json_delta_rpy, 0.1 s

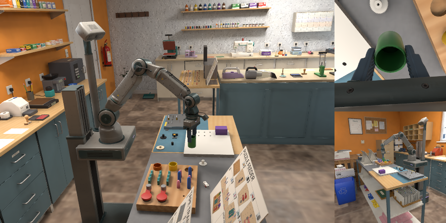R 576 -155 160, -1 0 -100, -47 -88 1, 44. Base. Camera 593 -1513 814, -10 94 -34, 99 9 -4

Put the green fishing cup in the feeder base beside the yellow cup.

{"arm": {"position": {"x": -3.2, "y": -23.6, "z": -1.2}, "rotation": {"roll": 0.1, "pitch": 0.0, "yaw": -0.4}, "grip": 0.31}}
